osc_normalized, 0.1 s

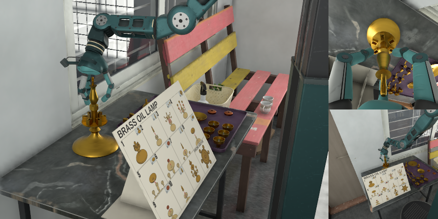R 583 16 187, 0 0 -100, -38 -92 0, 48, tips 0 -33 153, 28 16 152, -28 16 152. Base. Camera 201 1290 718, 10 -91 -40, -99 -12 3

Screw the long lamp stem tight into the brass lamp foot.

[-0.002, -0.002, 0.005, 0.000, 0.011, 0.012, 0.34, 0.000, 0.000, 0.000, 0.000, 0.000, 0.000, 0.000, 0.000, 0.000, 0.000, 0.000, 0.000]
